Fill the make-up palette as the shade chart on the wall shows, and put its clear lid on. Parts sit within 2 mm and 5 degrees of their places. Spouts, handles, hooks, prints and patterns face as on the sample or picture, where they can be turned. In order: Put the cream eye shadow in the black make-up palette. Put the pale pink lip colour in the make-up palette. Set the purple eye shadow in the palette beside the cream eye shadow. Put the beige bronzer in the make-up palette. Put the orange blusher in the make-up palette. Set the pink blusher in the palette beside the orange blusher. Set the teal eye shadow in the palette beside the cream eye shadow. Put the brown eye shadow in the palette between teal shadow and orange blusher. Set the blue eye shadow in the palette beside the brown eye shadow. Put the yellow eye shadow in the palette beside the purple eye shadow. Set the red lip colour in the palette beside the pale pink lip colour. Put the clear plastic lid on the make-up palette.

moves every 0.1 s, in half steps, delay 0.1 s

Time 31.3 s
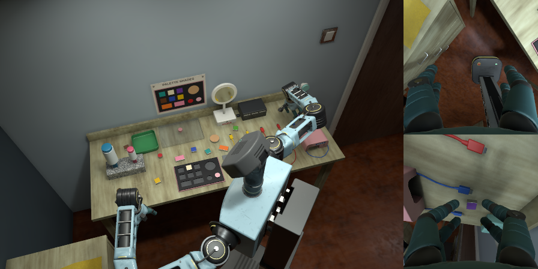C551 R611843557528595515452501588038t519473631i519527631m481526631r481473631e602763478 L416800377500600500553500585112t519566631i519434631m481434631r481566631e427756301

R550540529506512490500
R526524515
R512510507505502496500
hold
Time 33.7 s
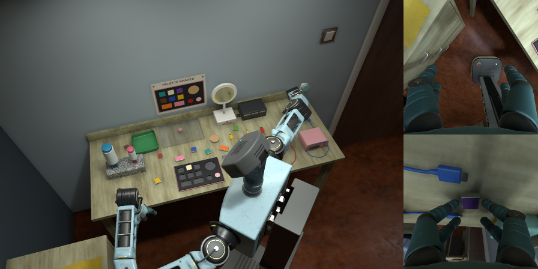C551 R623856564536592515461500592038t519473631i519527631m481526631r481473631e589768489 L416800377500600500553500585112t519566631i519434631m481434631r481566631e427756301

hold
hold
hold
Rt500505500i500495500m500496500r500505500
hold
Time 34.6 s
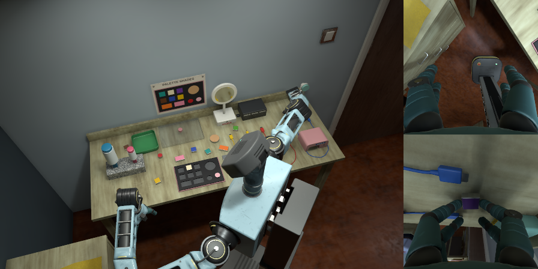C551 R623856563536592515461500592027t519478631i519522631m481521630r481479631e589768489 L416800377500600500553500585112t519566631i519434631m481434631r481566631e427756301

R499486497i500486495m500488496r500512496
R499462497t500508498i500488497m500495499r500505499
R494440494t500506499i500491498m500503502r500497502e536476474 Le501500503
R484424488500502500500t500504500i500494499m500506503r500494503e546468464
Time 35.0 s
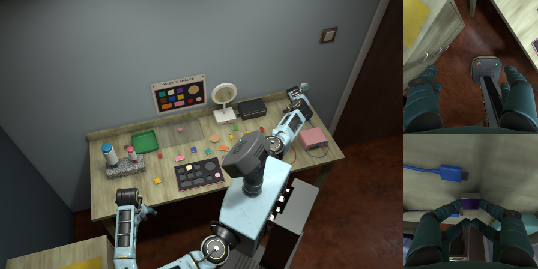C551 R622853563536592515461500592025t519479630i519521631m481509627r481492627e590768488 L416800377500600500553500585112t519566631i519434631m481434631r481566631e427756301

R463422476t500503500i500495499m500507503r500493503
R433432463t500502500i500496499m500506502r500494502
R407448448501502498500i500497499m500505501r500495501
R387468439501504498500t500502499m500504500
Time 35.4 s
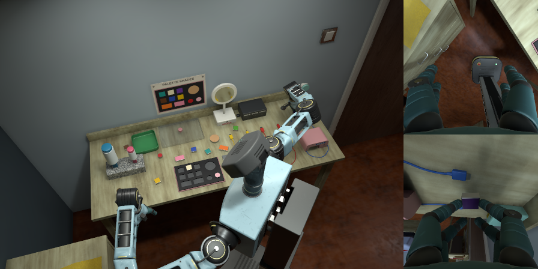C551 R616843560536592515462500593026t519479631i519521631m481516630r481485630e598763482 L416800377500600500553500585112t519566631i519434631m481434631r481566631e427756301

R376482430t500501499i500498499m500503500r500497500
R369492426500506500500m500503500
R366498424i500498500r500498501e509494489
R366500424499506502500t500503499i500496499m500499500r500501500
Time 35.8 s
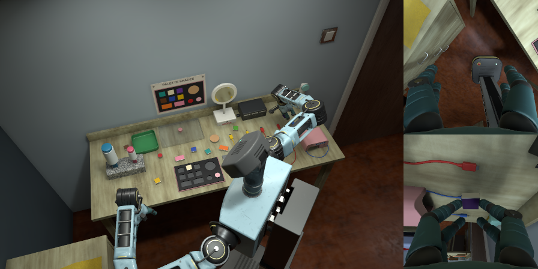C551 R598840550537592515464500593027t519478631i519522631m481519630r481482630e602759477 L416800377500600500553500585112t519566631i519434631m481434631r481566631e427756302

R367500423t500505499i500492498m500495499r500505499
R365500422497506501500t500505499i500491498m500494499
R365500422i500492498
R365500422497506501500i500494499m500499500r500501500
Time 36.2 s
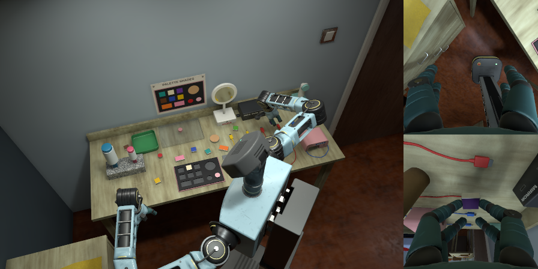C551 R577840539537592514466499594026t519479631i519521631m481516630r481485630e602758477 L416800377500600500553500585112t519566631i519434631m481434631r481566631e427756302

R365500422t500503499i500496499m500502500r500498500
R365500422499506502500t500502500i500497499m500503501r500497501
R365500422m500504501r500496501
R367500423497504501500t500501500i500497499
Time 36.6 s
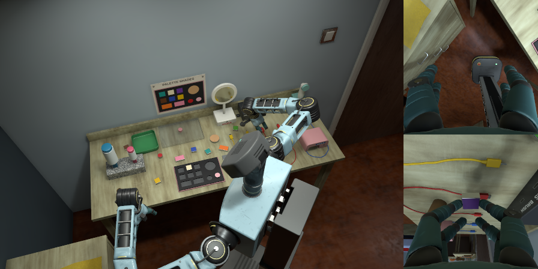C551 R557840528538592513469500595027t519479631i519522631m481517630r481484630e597760483 L416800377500600500553500585112t519566631i519434631m481434631r481566631e427756301

R367500423497504501500i500498500
R366500424497506501500m500502501r500498501
R368500425
R368500425500506500500
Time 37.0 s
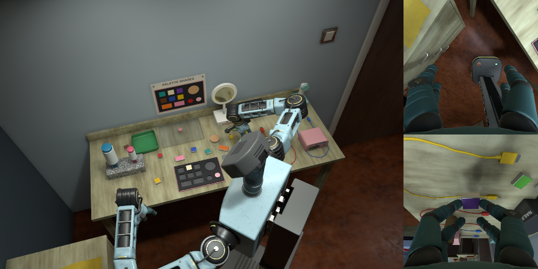C551 R536840517538592511471500596027t519478631i519522631m481519631r481481631e587763491 L416800376500600500553500585112t519566631i519434631m481434631r481566631e427756301

R369498424t500501500m500501500r500499500e390528545
R369498424500504500500e377520540
R368498425499504502500
R369498426499504502500
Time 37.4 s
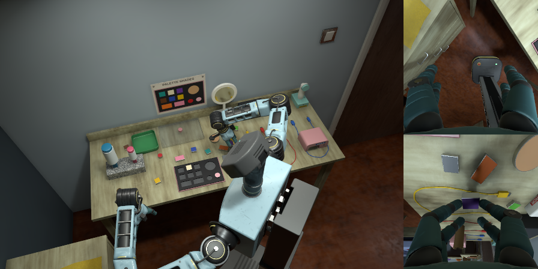C551 R516840506539592510473500596028t519478631i519522632m481520631r481480631e570768498 L416800376500600500553500585112t519566631i519434631m481434631r481566631e427756301

R369498426499504502500
R369498426500504500500
R368500425499504502500
R368504425501506503500
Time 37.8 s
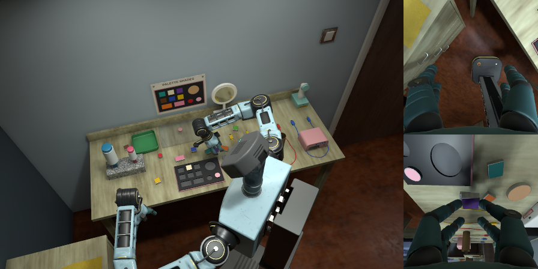C551 R495840495539592509476501597027t519478631i519522632m481520631r481480631e550771501 L416800376500600500553500585112t519566631i519434631m481434631r481566631e427756301

R379516430
R395532439501504503500e384522465
R423544453
R451548469
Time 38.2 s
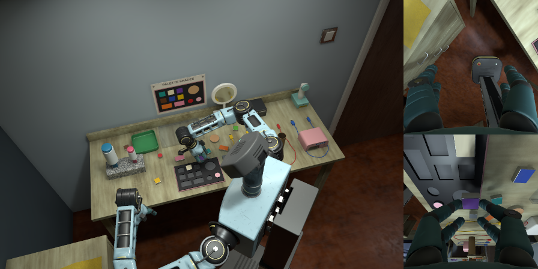C551 R477843485539592508478500598027t519478631i519522632m481520631r481480631e530774497 L415800376500600500553500585112t519566631i519434631m481434631r481566631e427756301

R474538485
R490524494
R498512499
hold
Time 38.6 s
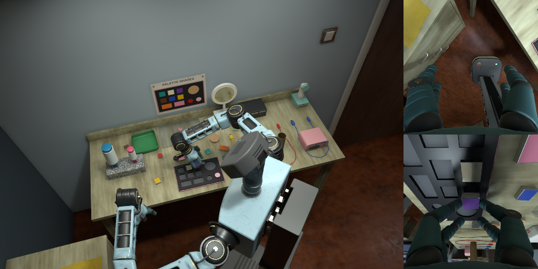C551 R472849482539592508478500598027t519478631i519522632m481520631r481480631e523777494 L416800376500600500553500585112t519566631i519434631m481434631r481566631e427756301

hold
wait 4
R504500500
hold
hold
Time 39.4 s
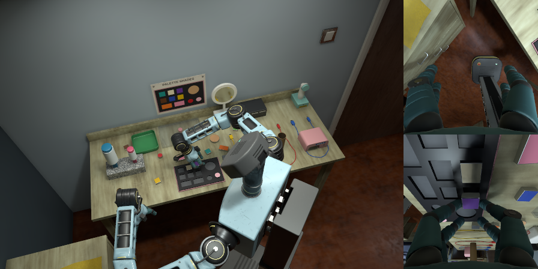C551 R472849482538592508478500598027t519478631i519522632m481520631r481480631e523777494 L416800376500600500553500585112t519566631i519434631m481434631r481566631e427756301

hold
R502498501
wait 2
R500502500
R498508499
R498512499
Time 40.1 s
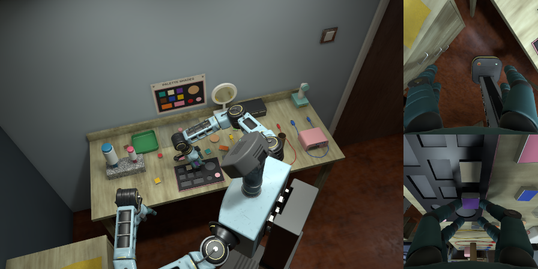C551 R472849482538592508478500598027t519478631i519522632m481520631r481480631e523777494 L416800376500600500553500585112t519566631i519434631m481434631r481566631e427756301

R500512500
R500514500
R502514501
R503514499
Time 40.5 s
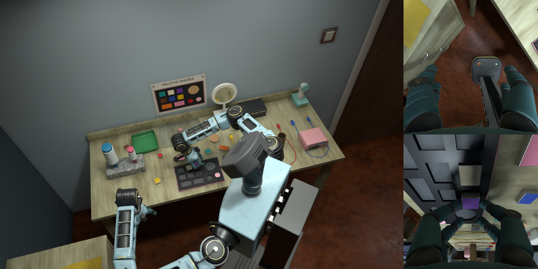C551 R472851482538592508478500598027t519478631i519522632m481520631r481480631e522778494 L415800376500600500553500585112t519566631i519434631m481434631r481566631e427756301

R503510499
hold
hold
hold
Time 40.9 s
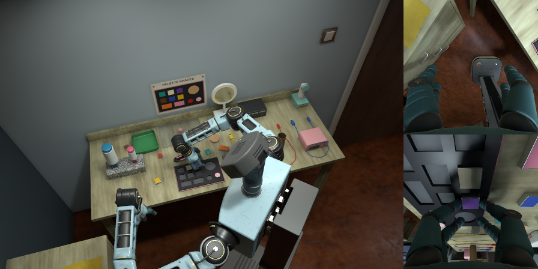C551 R472853482538592508478500598027t519478631i519522632m481520631r481480631e522779493 L416800376500600500553500585112t519566631i519434631m481434631r481566631e427756301

R501500498
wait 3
Ri500499500
Rt500501500
Rt500499500i500501500m500501500r500499500
Rt500496500i500503500m500504500r500496500
Rt500494500i500506500m500506500r500494500
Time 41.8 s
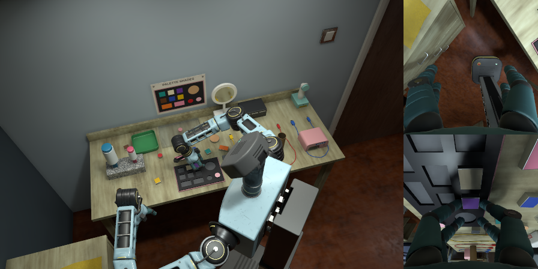C551 R472853482538592508478500598028t519478631i519522632m481520631r481480631e522779493 L416800376500600500553500585112t519566631i519434631m481434631r481566631e427756301

Rt500484499i500518499m500516500r500483500
Rt500485500i500522499m500517500r500483500
Ri500517499
Rt500496500i500506500
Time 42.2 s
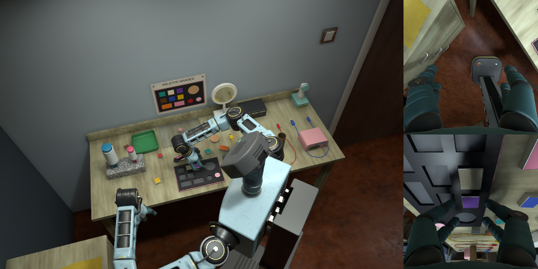C551 R471853482538592508478500598056t519464631i519536631m481533631r481467631e522779493 L416800376500600500553500585112t519566631i519434631m481434631r481566631e427756301

Ri500499500
R502498501i500497500
R502486501r500499500
R503474502
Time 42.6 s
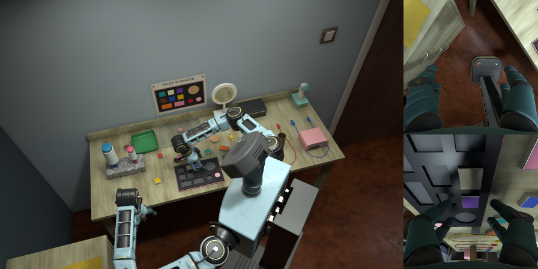C551 R472853482538592508478500598065t519460631i519541631m481540631r481461631e522779493 L416800376500600500553500585112t519566631i519434631m481434631r481566631e427756301

R507464508498500503500
R512460519498500508500
R521464540495500520500
R529472561494500531500
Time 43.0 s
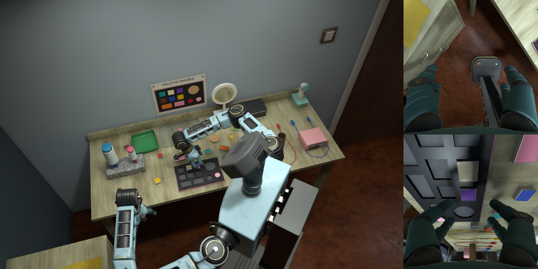C551 R472848484536593508478500598064t519460631i519541631m481540631r481460631e524777495 L415800376500600500553500585112t519566631i519434631m481434631r481566631e427756301

R539480580490502541500
R545488593490500545500
R547494599490500550500
R547498602490500550500
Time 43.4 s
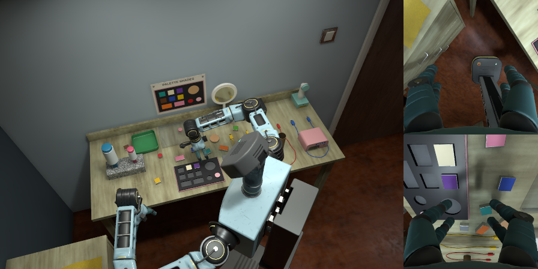C551 R477846495516599503479501598064t519460631i519541631m481540631r481460631e540774500 L416800376500600500553500585112t519566631i519434631m481434631r481566631e427756301

R547498602489500551500
R549498603489500551500
R549500603490500552500
R548502600491502551500
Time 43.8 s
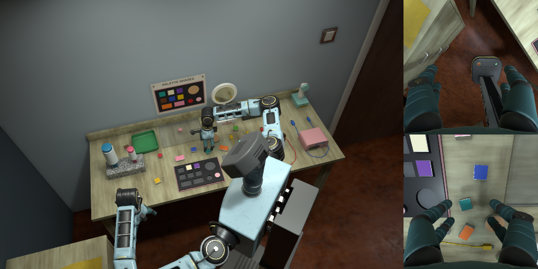C551 R483846511490599496478502598064t519460631i519541631m481540631r481460631e560772500 L416800376500600500553500585112t519566631i519434631m481434631r481566631e427756301

R543510590493502544500
R536516574494502538500
R525520552497500526500
R514518531500500516500
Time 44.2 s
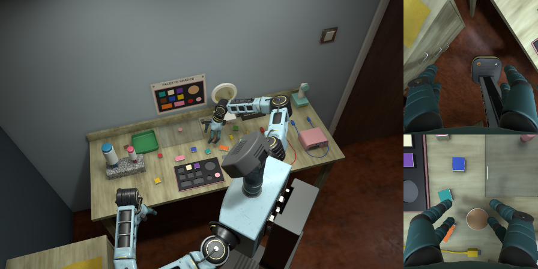C551 R489848524467594491478501598064t519460631i519541631m481540631r481460631e572770498 L416800376500600500553500585112t519566631i519434631m481434631r481566631e427756301

R508512514
R504506505
R503502499
hold
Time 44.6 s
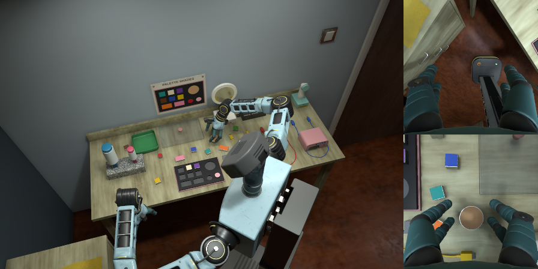C551 R490850527462592491478500598064t519460631i519541631m481540631r481460631e573770497 L416800376500600500553500585112t519566631i519434631m481434631r481566631e427756301

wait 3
R499498497
R499498495
hold
hold
R501498498
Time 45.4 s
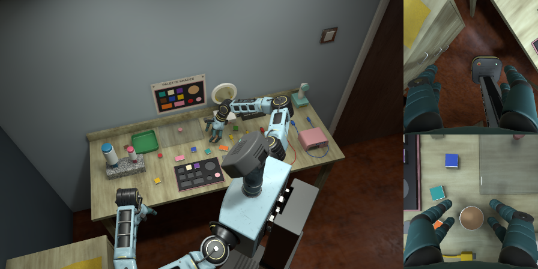C551 R490850527462592492478500598064t519460631i519541631m481540631r481460631e573770497 L416800376500600500553500585112t519566631i519434631m481434631r481566631e427756301

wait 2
R502506501
R502514504499500502500
R502522504
R502526504
